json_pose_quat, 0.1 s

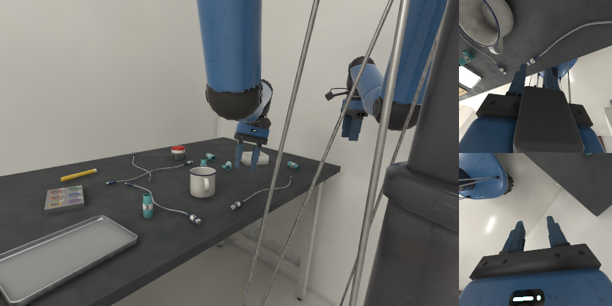R 386 -420 199, 0 0 -100, 92 -40 0, 46. L 415 -28 119, -10 20 -97, -37 -92 -15, 38. Base. Camera -226 326 361, 87 -41 -27, -41 -91 5
{"right": {"position": [0.386, -0.420, 0.199], "rotation": [0.002, 0.836, 0.548, 0.000], "gripper": 0.046}, "left": {"position": [0.415, -0.028, 0.119], "rotation": [0.092, -0.977, 0.182, 0.068], "gripper": 0.038}, "base": [0.000, 0.000, 0.000]}

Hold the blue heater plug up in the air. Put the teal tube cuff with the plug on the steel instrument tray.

{"right": {"position": [0.388, -0.420, 0.198], "rotation": [0.000, 0.937, 0.350, 0.002]}, "left": {"position": [0.404, -0.028, 0.110], "rotation": [0.111, -0.964, 0.229, 0.083]}}
